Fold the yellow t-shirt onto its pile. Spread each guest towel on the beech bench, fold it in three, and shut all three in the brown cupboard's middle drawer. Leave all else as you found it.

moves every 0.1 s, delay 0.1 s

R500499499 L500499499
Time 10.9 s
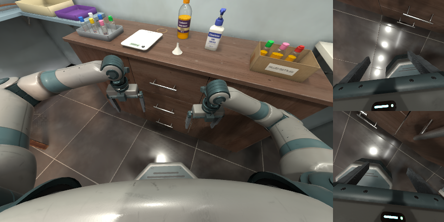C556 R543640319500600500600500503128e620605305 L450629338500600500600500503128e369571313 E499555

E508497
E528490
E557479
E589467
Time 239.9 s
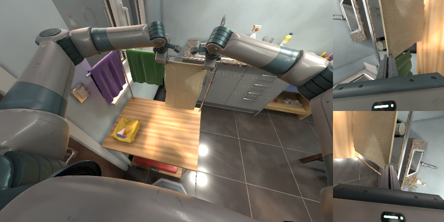C552 R556592406516574565518433572003e613550311 L499592419516574565482567428004e407543349 E514552

hold
hold
hold
hold
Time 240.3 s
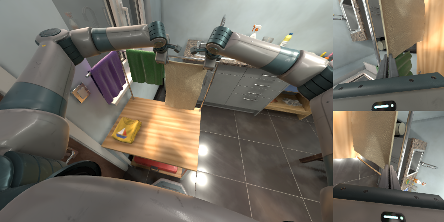C552 R556592406516574565518433572003e613550311 L499592419516574565482567428004e407543349 E514552

hold
hold
hold
hold
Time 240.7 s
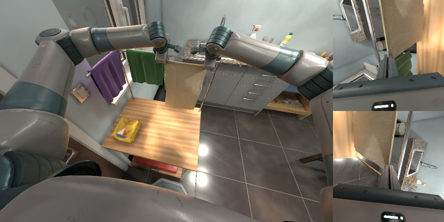C552 R556592406516574565518433572003e613550311 L499592419516574565482567428004e407543349 E514552

hold
R499502495 L499502495
R498506491501500499500 L498505491
R497511485 L496511485501500500500
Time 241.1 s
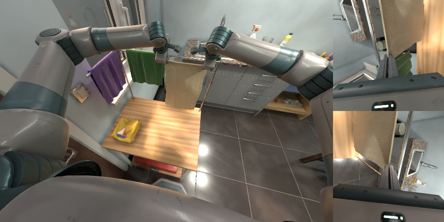C552 R556592405516574565518433572003e613550311 L499592419516574565482567428004e407543349 E514552

R496516480 L495516481
R495519476 L494521477
R494523474 L494524474
R494525472 L494525472
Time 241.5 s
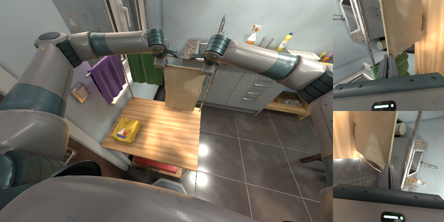C552 R555598399516574566517432572003e615554309 L498598414516574565482567428004e404547348 E514552

R494526471499500500500 L494525471
R494526471 L493526471499500500500e493514497
R493526470e505514496 L493526471e493513498
R494526470499500500500e504515496 L493526471e493513498
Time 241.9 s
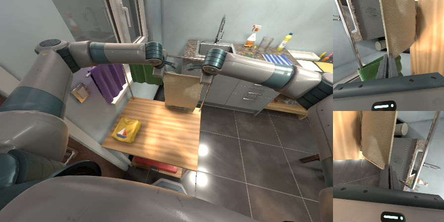C552 R553605392516574565517433572003e617558308 L496605406516574565482567428004e401551347 E514552

R494525470e504515496 L493526470499500500500
R494526471e503518496 L493526470
R493527471499500500500e501518497 L494526470
R493526471 L494526470
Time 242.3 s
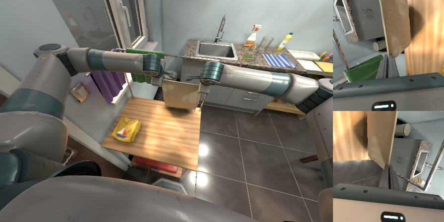C552 R550614382516574565517433572003e619564307 L493613396516574565482567428004e398555346 E514552

R493526470499500500500 L493526470499500501500
R493526470 L493525471
R494526470499500500500 L493526471
R494526471499500500500 L493526471499500500500
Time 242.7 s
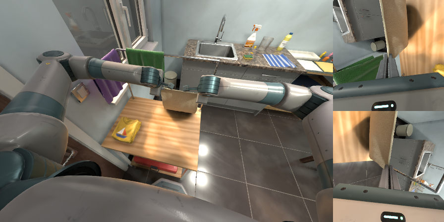C552 R548621374516575564517434573003e619568306 L492621388516575564482566427004e397559345 E514552

R494526471 L493526470
R494526471499501500500 L494526471499500500500
R493526471 L494526471
R493526470498500501500 L494526471499500501500e500518497
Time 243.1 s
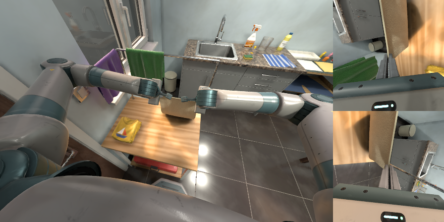C552 R546631365516576564518434573003e618576304 L489631379516576563482565426004e395567344 E514552

R493527470 L493526470499500501500e500517497
R493527470498500501500 L493526470e499516497
R494526471 L494526470498500500500e500520495
R494526471498500500500 L493527471e500521494
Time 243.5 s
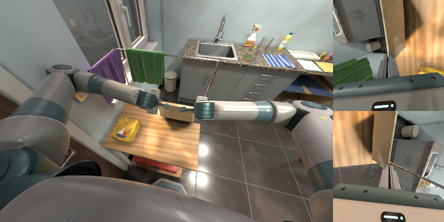C552 R544639356515577562518436575003e617583303 L487639370516576563482565426004e395573342 E514552

R493526471 L493527471498500501500e500520495
R493526471498500500500 L493527471
R494527470 L494526470498500501500
R494527470498500500500 L494526470
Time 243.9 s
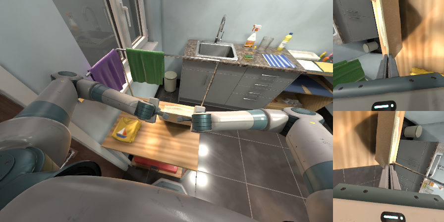C552 R542648347515578561518437576003e616590301 L485648361515578561481563425004e395579341 E514552

R494527470e495520494 L493526470
R494526471498500501500 L493526471499500500500
R493527471 L493527471498500500500
R493527471498500501500 L493527471
